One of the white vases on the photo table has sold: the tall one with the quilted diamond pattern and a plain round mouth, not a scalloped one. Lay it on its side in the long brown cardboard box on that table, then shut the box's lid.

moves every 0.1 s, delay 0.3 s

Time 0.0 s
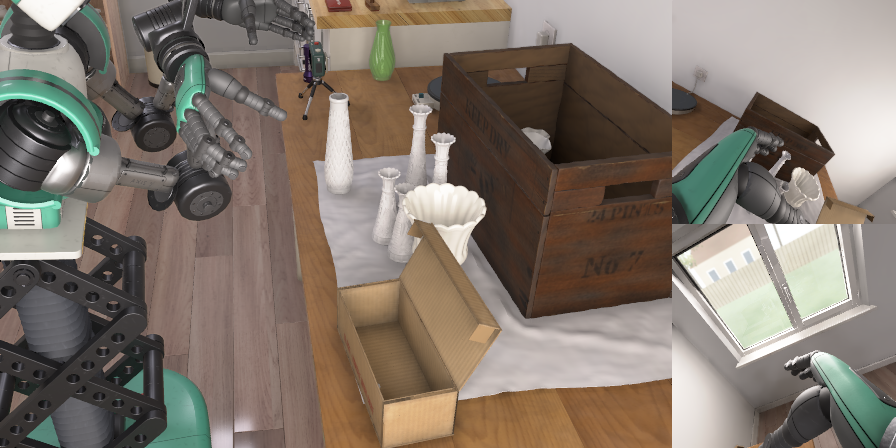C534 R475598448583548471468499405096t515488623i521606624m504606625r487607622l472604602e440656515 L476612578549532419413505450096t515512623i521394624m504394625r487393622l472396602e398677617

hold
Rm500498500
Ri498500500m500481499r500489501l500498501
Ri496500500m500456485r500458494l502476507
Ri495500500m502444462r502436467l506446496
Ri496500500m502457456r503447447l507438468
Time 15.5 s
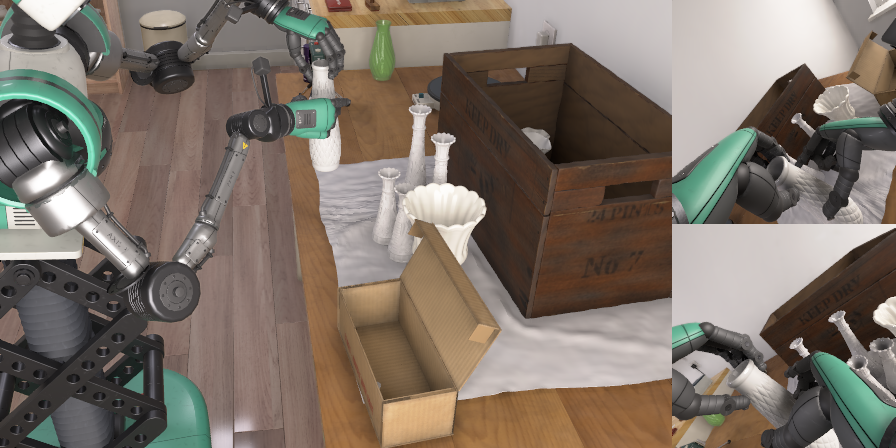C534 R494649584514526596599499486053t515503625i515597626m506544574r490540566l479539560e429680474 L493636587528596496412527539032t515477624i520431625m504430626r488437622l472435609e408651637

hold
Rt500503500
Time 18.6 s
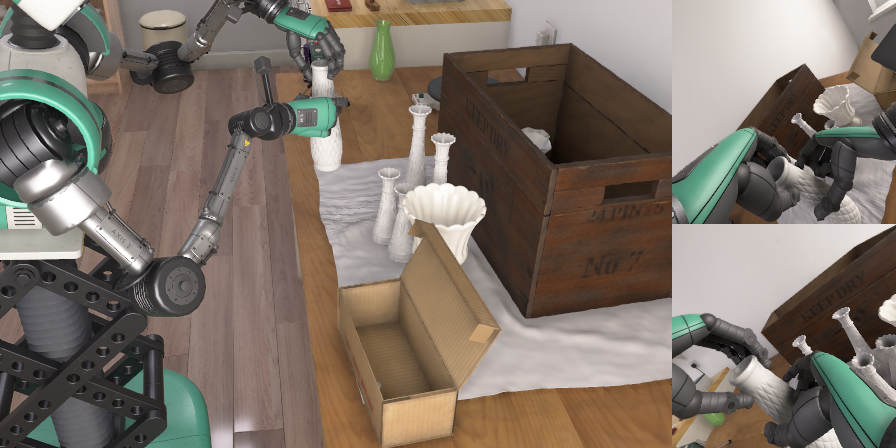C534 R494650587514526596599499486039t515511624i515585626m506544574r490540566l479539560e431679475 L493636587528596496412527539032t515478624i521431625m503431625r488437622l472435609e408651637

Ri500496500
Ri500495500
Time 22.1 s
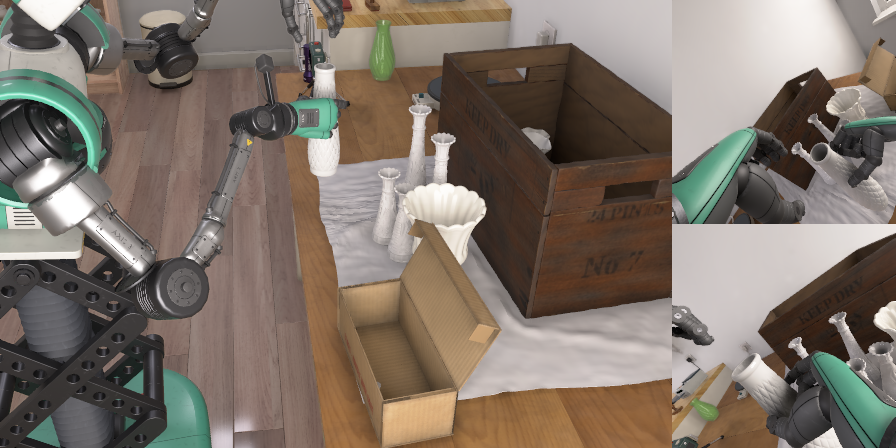C534 R495650582512533594599498488025t516519624i514574625m506545563r490542556l478542551e433677472 L490619601529596496412528539063t515492624i521415626m504414625r488414622l472412609e409643640

R507496457481496500500e515472466 L493502530
R507496457481495500500 L495501520
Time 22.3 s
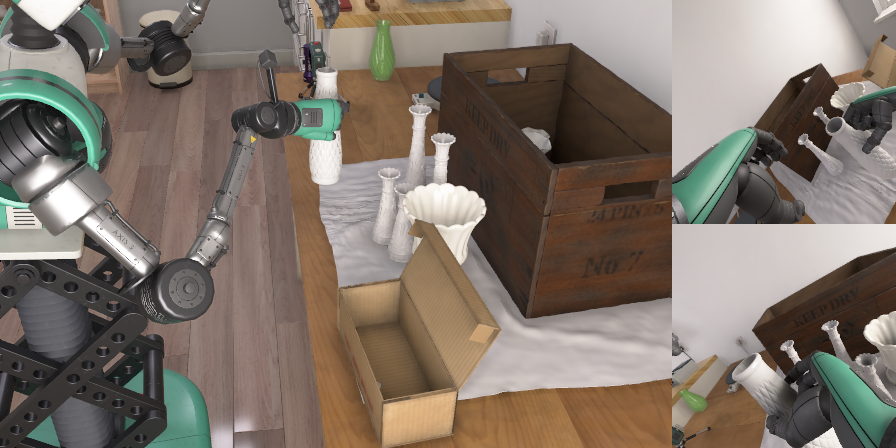C534 R496649574510543590600497490025t516519624i514574625m506545563r490542556l478542551e437673466 L488619612529596496412528539063t515492624i521415626m504414625r488414622l472412609e405643644

R506497458481495500500 L497501510
R507496458481496500500
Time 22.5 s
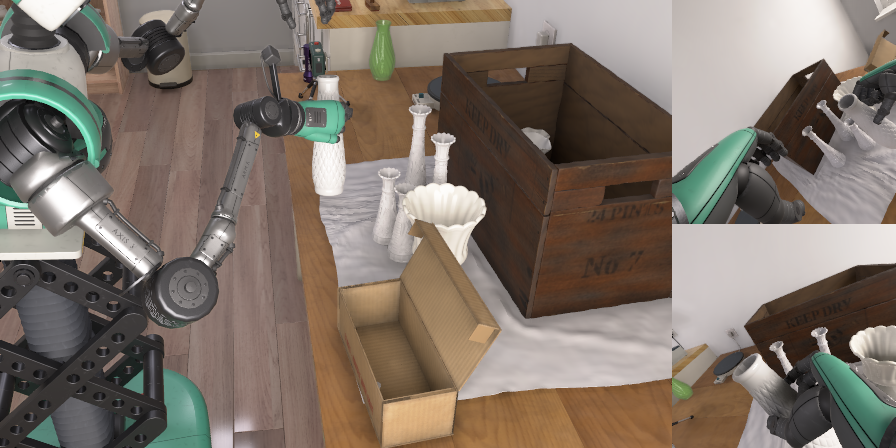C534 R497649565508554584600496493025t515519624i514574625m506545563r490543556l478542551e441668458 L486619620529596496412528539063t515492624i521415626m504414625r488414622l472412609e401643646

R507497458481496500500
R507497458481495500500
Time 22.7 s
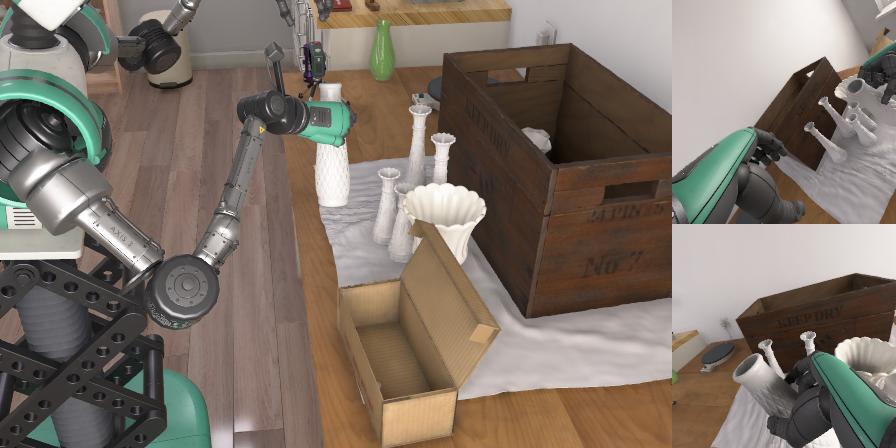C534 R498649556505565576600496497025t515519624i514574625m506545563r490543556l478542551e443663452 L486619623529596496412528539063t515492624i521415626m504414625r488414622l472412609e398643647

R507498459481495500500 L499499500
R508498459481496500500
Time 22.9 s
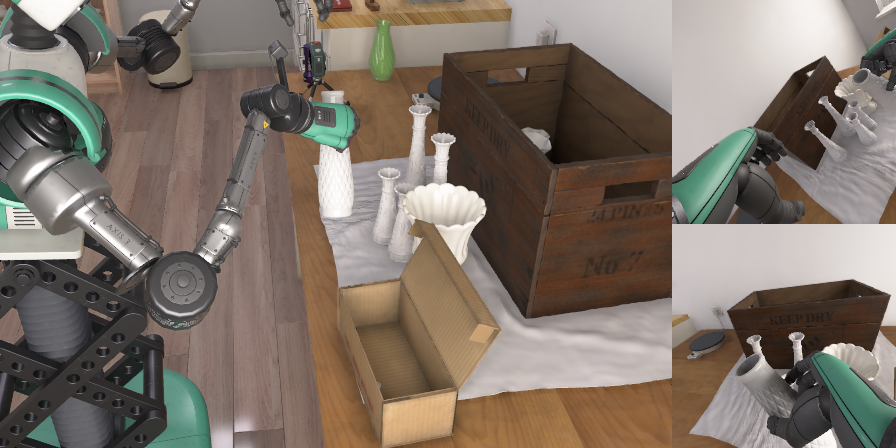C534 R500649547503574567600496500025t515519624i515574625m506545563r490543556l478542551e444658446 L486620624529596496412528539063t515492624i521415626m504414625r488414622l472412609e398643647

R508498459481496500500
R508499459481496500500
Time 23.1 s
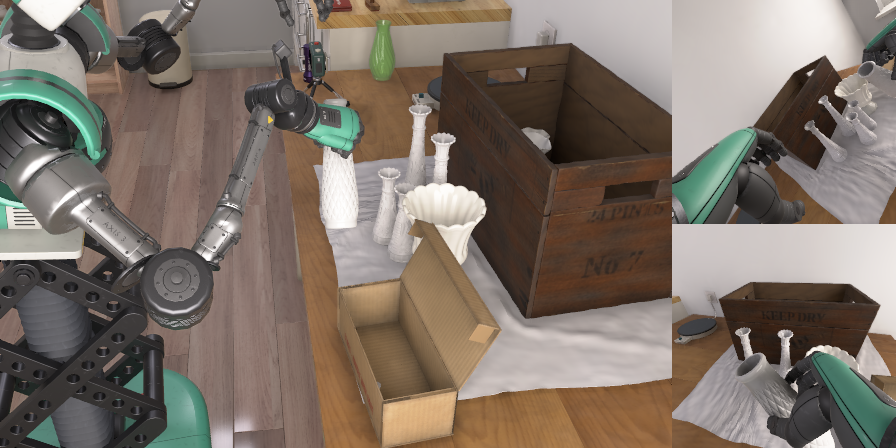C534 R501649538500583556600496504025t515519624i515574625m506545563r490543556l478542551e444653442 L486620624529596496412528539063t515492624i521415626m504414625r488414622l472412609e398643647

R507500459481496500500
R507500459481496500500
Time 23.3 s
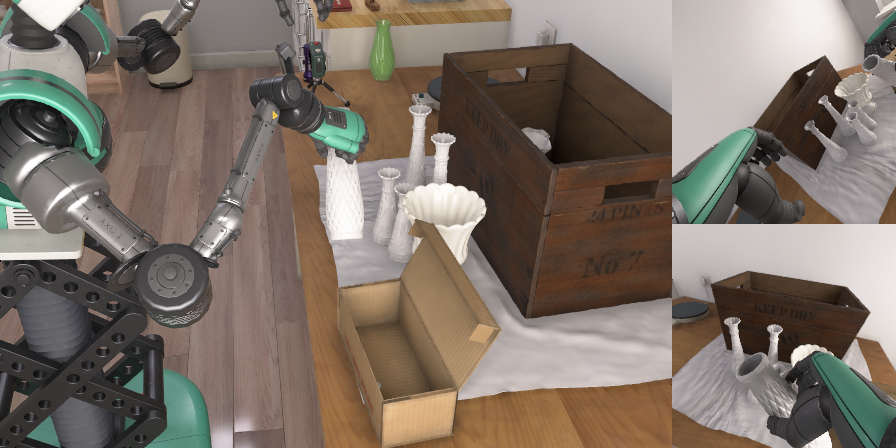C534 R503649529499589545600498507025t515519624i515574625m506545563r490543556l478542551e445649438 L485619624529596496412528539063t515492624i521415626m504414625r488414622l472412609e398643647

R508501459481496500500e498482487
R508502460481496500500
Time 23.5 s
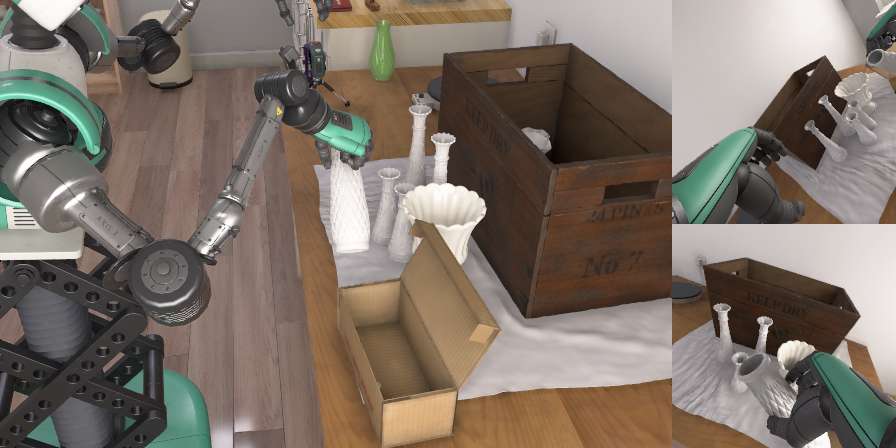C534 R504649520497594533599499511025t515519624i515574625m506545563r490543556l478542551e444646435 L485619624529596496412528539063t515492624i521415626m504414625r488414622l472412609e398643647

R508503460480496499500
R508503460480495499500
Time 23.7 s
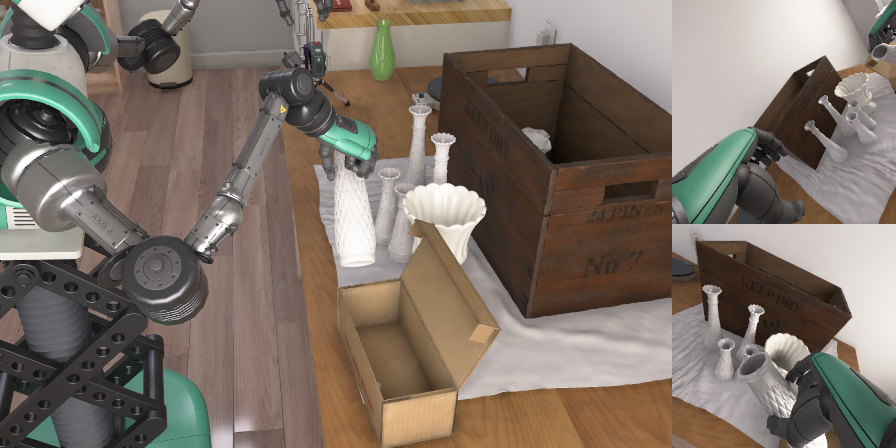C534 R505650511496598520599501514025t515519624i515574625m506545563r490543556l478542551e444642432 L485619624529596496412528539063t515492624i521415626m504414625r488414622l472412609e398643647

R509505460481496500500
R509507461481496500500
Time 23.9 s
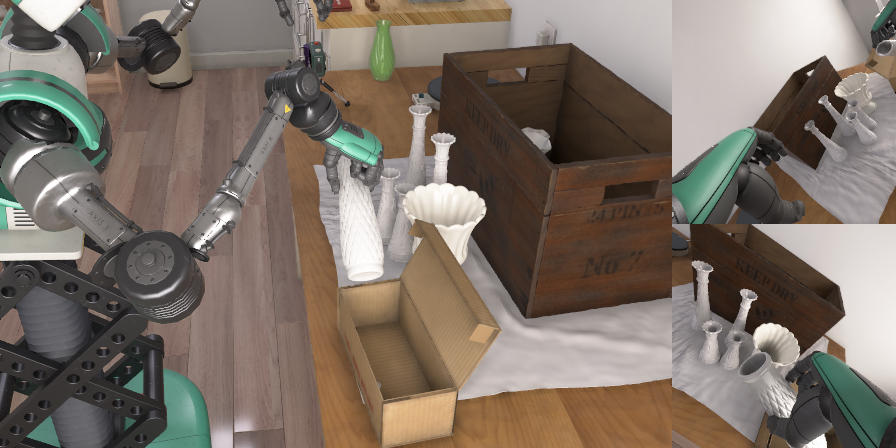C534 R507651502496600507599503516025t515519624i515574625m506545563r490543556l478542551e443639430 L485620624529596496412528539063t515492624i521415626m504414625r488414622l472412609e398643647

R510510461482496500500
R511513462484496500500
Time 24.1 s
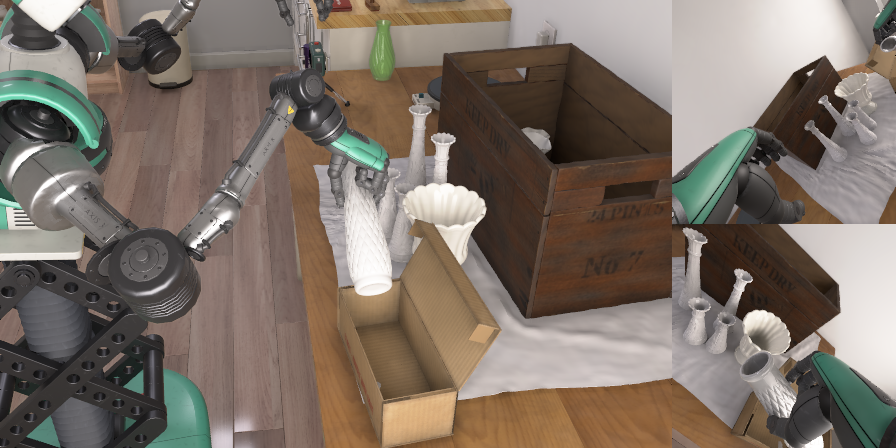C534 R509652494496600493598505519025t516519624i515574625m506545563r490543556l478542551e442637428 L485619624529596496412528539063t515492624i521415626m504414625r488414622l472412609e398643647

R511516466487497500500
R511518472491498499500
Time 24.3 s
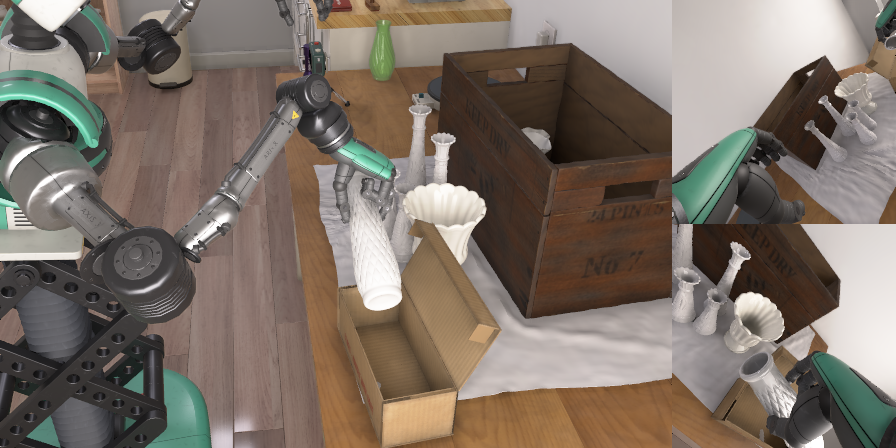C534 R511654485496598480598508521025t516519624i515574625m506545563r490543556l478542551e441635426 L485619624529596496412528539063t515492624i521415626m504414625r488414622l472412609e398643647

R509516481495499499500
R506512489497500500500
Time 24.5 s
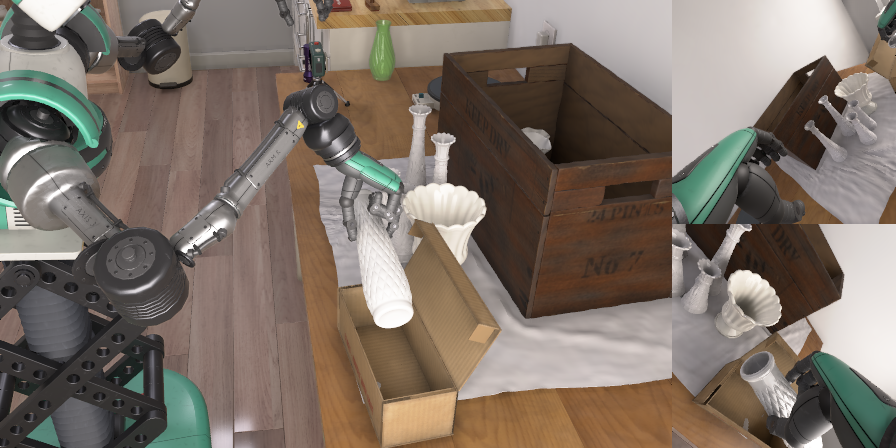C534 R513657477496595470597511522025t516519624i515574625m506545563r490543556l478542551e439634424 L485619624529596496412528539063t515492624i521415626m504414625r488414622l472412609e398643647

R503506495
hold
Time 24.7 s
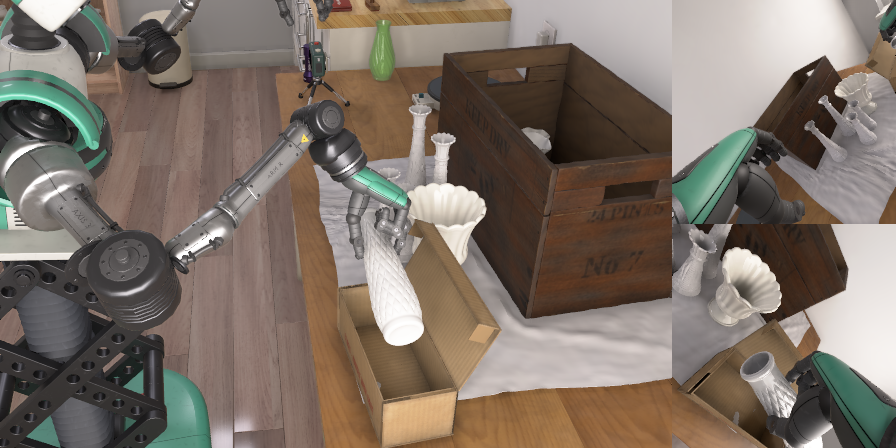C534 R515661471497594465597512523025t516519624i515574625m506545563r490543556l478542551e437634422 L486619623529596496412528539063t515492624i521415626m504414625r488414622l472412609e398643647

Rt502542483
hold
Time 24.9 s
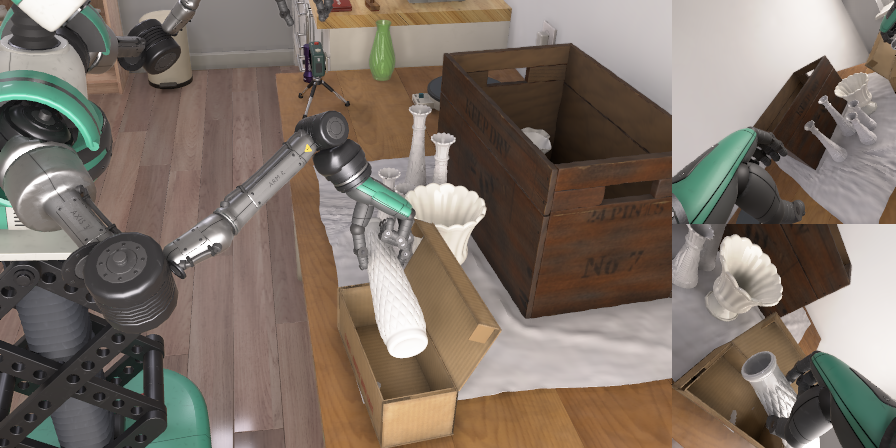C534 R516663469496593464597512522025t516519624i515574625m506545563r490543556l478542551e436635422 L486619623529596496412528539063t515492624i521415626m504414625r488414622l472412609e398643647

hold
hold
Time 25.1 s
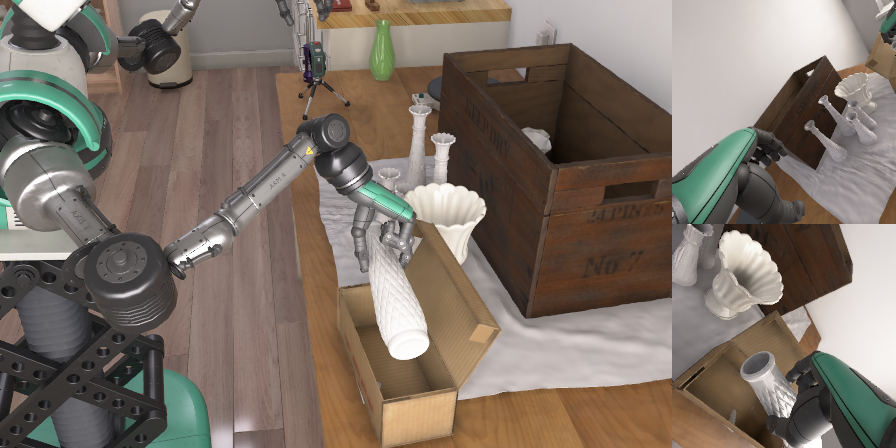C534 R517663469496593464597512522025t516519624i515574625m506545563r490543556l478542551e436635422 L486620624529596496412528539063t515492624i521415626m504414625r488414622l472412609e398643647

hold
R499497500
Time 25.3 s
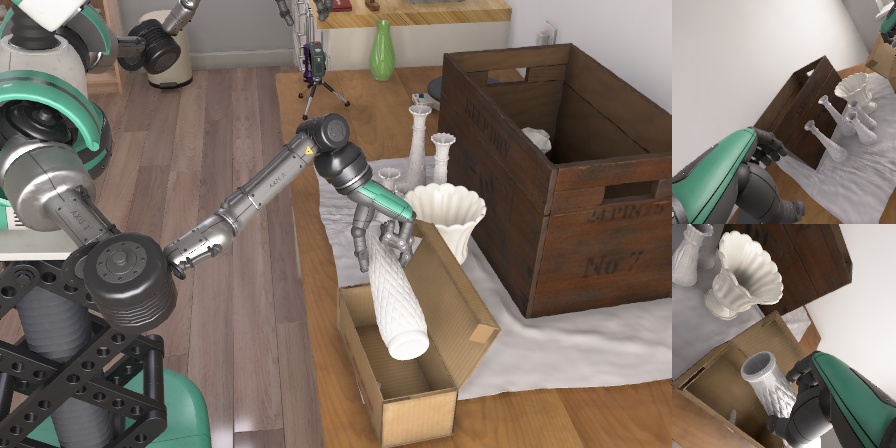C534 R516663469496593464597512522025t516519624i515574625m506545563r490543556l478542551e436635422 L485619623529596496412528539063t515492624i521415626m504414625r488414622l472412609e398643647

hold
hold
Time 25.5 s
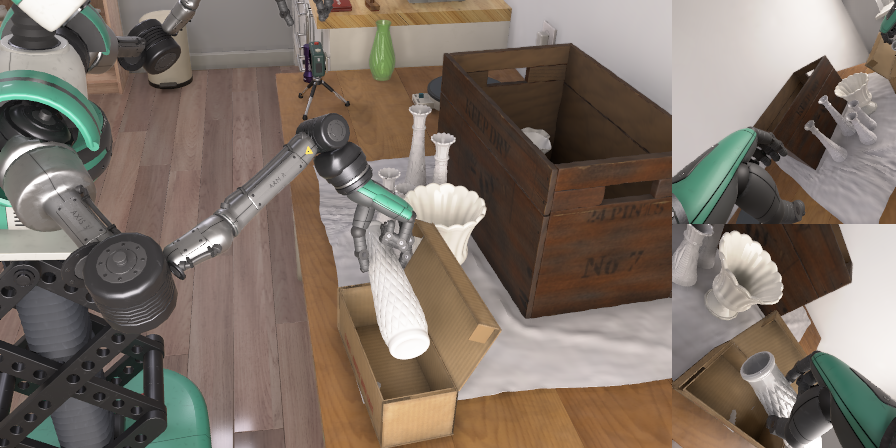C534 R516663469496593464597512522025t516519624i515574625m506545563r490543556l478542551e436635422 L486619623529596496412528539063t515492624i521415626m504414625r488414622l472412609e398643647

R500498501
hold
